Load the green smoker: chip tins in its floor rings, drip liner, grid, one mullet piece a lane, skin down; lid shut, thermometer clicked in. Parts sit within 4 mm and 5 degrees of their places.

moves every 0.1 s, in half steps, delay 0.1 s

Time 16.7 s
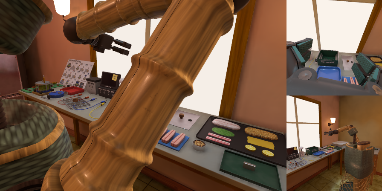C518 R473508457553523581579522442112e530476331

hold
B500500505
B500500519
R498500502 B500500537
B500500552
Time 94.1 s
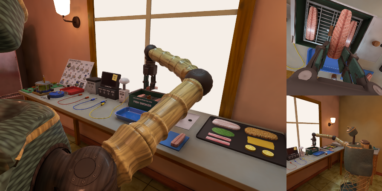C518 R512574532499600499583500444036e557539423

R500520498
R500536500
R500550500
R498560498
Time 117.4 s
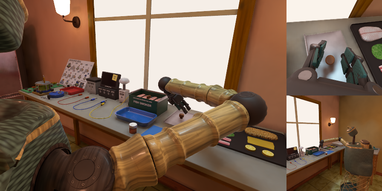C518 R569602509560575530544500410054e588552385

R496508503
R496516503
R496522503500498500500
R496526503
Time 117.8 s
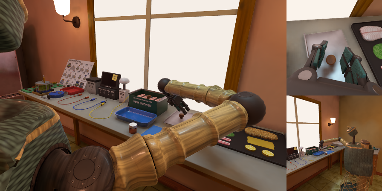C518 R568605510560574530544500410048e588552386

R498526500
R498524500
R500522498
R500516498
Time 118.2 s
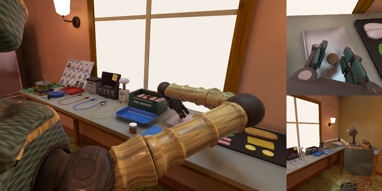C518 R568611510560574530545500411048e588554386

R498510500
hold
R498500500
R500498500500500500478
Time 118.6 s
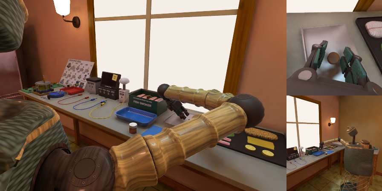C518 R568613510560574530545500411048e588554387

hold
hold
hold
hold
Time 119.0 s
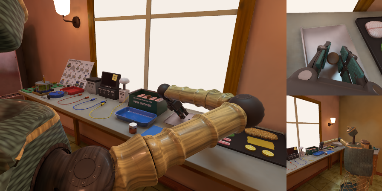C518 R568613510560574530545500411030e588554387

R498498498500500500493
R498498498500500500504
hold
hold
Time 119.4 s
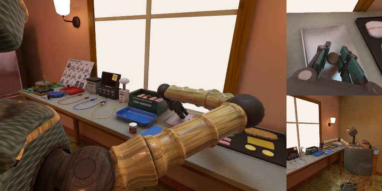C518 R568613510560574530545500411030e588554387

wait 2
R498484500
R498466500
R498436498
R496412499
R494396499e495474495
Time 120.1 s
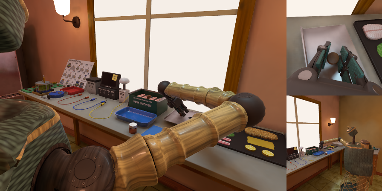C518 R568606510560574530545500411030e588552386

R490394500500498498500
R478410499500490498500
R459426498500480500500
R439446497500472500500
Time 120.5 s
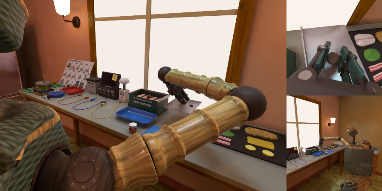C518 R566586510559574532548500412030e587546385

R427460497500466500500
R421470498500464500500
R421470498502462500500
R421470498500462500500
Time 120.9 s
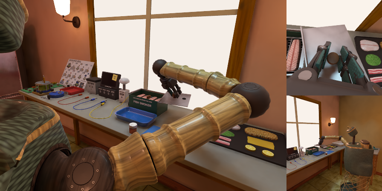C518 R551577510549574545568500426030e587543382

R419472498500462500500
R419472498500462500500e500498500
R419474496500462500500
R419482496500462500500
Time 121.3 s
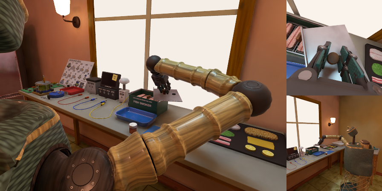C518 R534571509535574557586500449030e587541381

R417488498500462500500
R415492499500460500500
R415496497500460500500
R414498495500462500500
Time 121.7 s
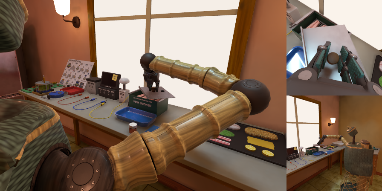C518 R517568509517574565597499475030e586540382

R415498497500462500500e494506517
R415500497500462500500
R420504496500462500500
R431514496500460500500
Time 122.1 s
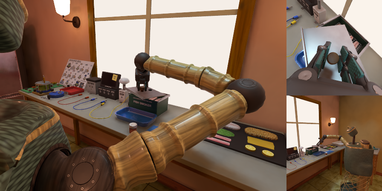C518 R498568508498574567600499504030e584541386

R447530498500462502500
R469548499500466502500
R488556498500468500500
R496546499500476500500
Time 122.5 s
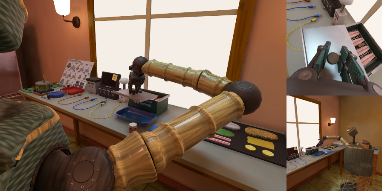C518 R487574508479574564595500531030e585544388

R498530498500486500500
R500512498500494500500
R500502498
hold
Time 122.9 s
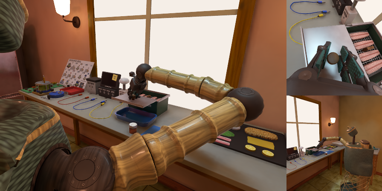C518 R486582508471574561590500543030e586549387

hold
hold
R500498502
R503500506
R506504511500498500500
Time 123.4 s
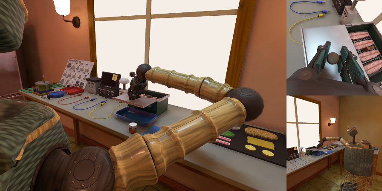C518 R487582508471574561590500543030e586549387

R508508515
R511508517
R513506518
R513502520
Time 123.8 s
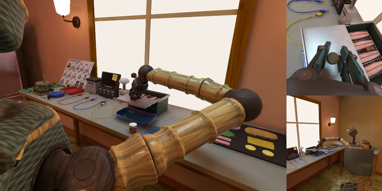C518 R489584512470574560590500544030e586550388

R515500522
R516498524500502502500
R516498524
R518496528500500500500e498510510
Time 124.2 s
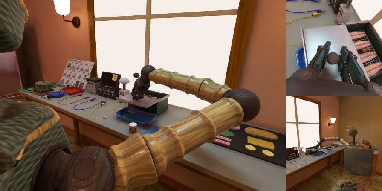C518 R492585517470574560590501543030e586550389

R523496533
R529496542
R529496546
R531496548
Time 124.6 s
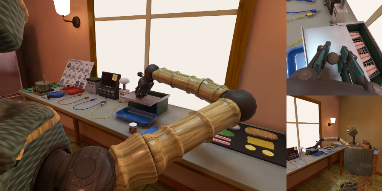C518 R498585525470574560590501544030e585552392

R536498551
R536498551
R532498550
R527498543
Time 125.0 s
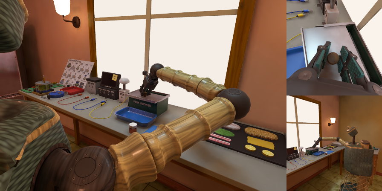C518 R506585536470574560590501544030e582552397

R523498533
R515498522
R510498515
R505498509
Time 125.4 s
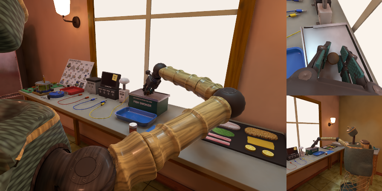C518 R510585543470574560590501544030e580552400

R503498506
hold
hold
R500498500
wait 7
R498498500500500500517
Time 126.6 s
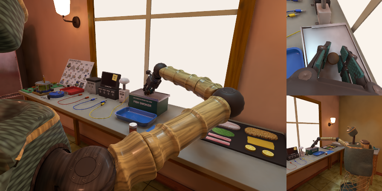C518 R510585544470574560590501544030e580553401

hold
R498500498
hold
R500496500
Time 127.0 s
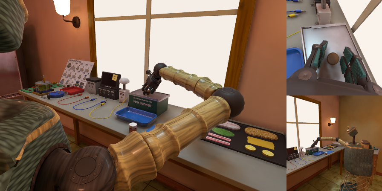C518 R510585544470574560590501544047e580553401

R500484502
R500468498500502500500
R495450481500508498500
R488442459498514498519
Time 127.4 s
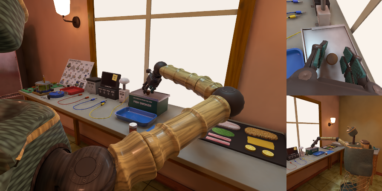C518 R511581544470574560590501543047e579551401

R482446434496522499500
R479462414496530499500
R475486403494536499500
R475506399492538499500e514480459
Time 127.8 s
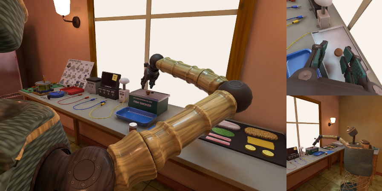C518 R508571531481576563596501528047e581543393

R473528401492536499500e513492468
R475544401492536501500e510496474
R477552400492538501500e507496481
R475552401492538501500
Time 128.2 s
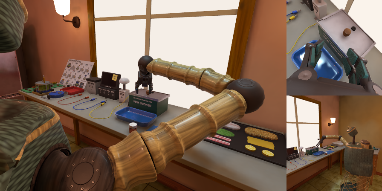C518 R502576509498578562600502501066e585541385

R473554401492538501500
R475554401490538501500
R475554401490536501500
R475554401490536500500e492492513
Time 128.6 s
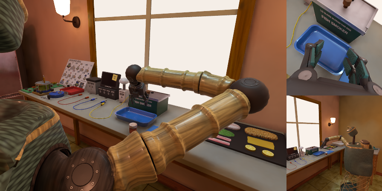C518 R497586487514581557596502472066e585539383

R476550407492536499500e489492520
R478544418492532501500
R483532440494522501500
R490522461494514501500
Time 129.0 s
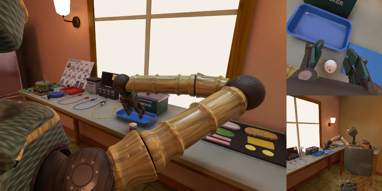C518 R492597468527584548586501449066e583537385

R495512482
hold
hold
hold
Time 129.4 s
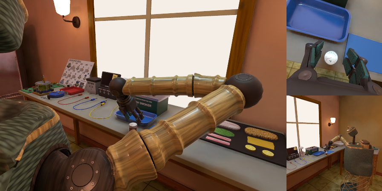C518 R491600462530585544583500444066e582537387

hold
R498502500500500498494
R498506502
R496512503500500500500
R496518503
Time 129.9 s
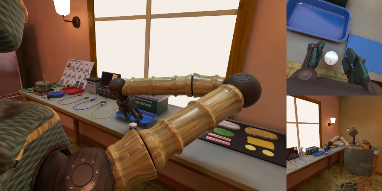C518 R491600463530585544583499444060e582537387

R498522500
R498522500
R500520500
R500518500
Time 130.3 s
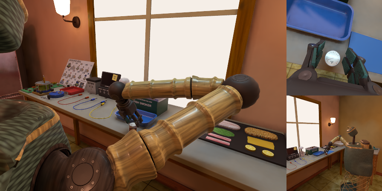C518 R491605463530585544583500444060e582538389

R500512500
R498508500
hold
hold
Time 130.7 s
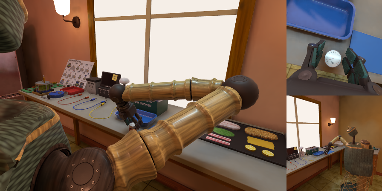C518 R491608463530585544583500444060e582539390

R500498500500500500480
hold
hold
hold
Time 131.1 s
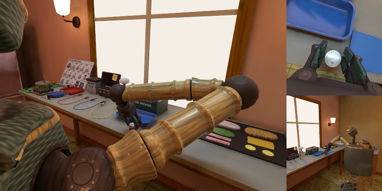C518 R491608463530585544583500444045e582539390

hold
hold
R498486500500500500494
R500470502
R501450508e502488490
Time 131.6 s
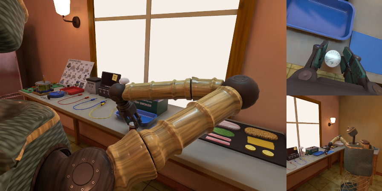C518 R491606463530585544583500444044e582539389

R505434519
R511430543
R516434564
R522444582
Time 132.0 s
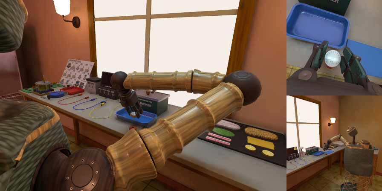C518 R493592470530585543583500444044e581535388

R526450591
R526452593e482492525
R524452593e480492529
R524454593e478488530
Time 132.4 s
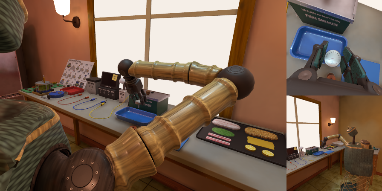C518 R498581490530585543582500443044e578531391

R524452593e475486532
R524452593e473490534
R526452593502500498500
R526458593
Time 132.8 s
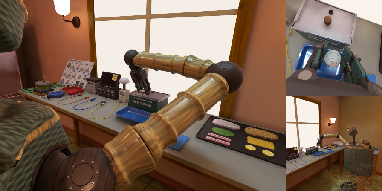C518 R504571510530585543582500443044e572529399

R526464595
R525480597
R525498597
R524514591
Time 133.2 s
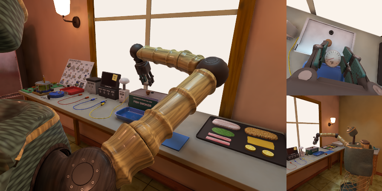C518 R510565531530585542582499443044e564526408

R522520582
R517518560
R510514537e489516522
R504506516
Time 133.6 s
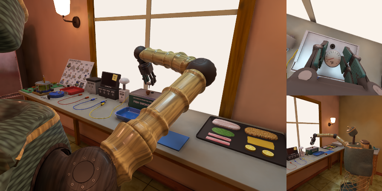C518 R515568546530585543582499443044e557528417

hold
hold
hold
R501500506
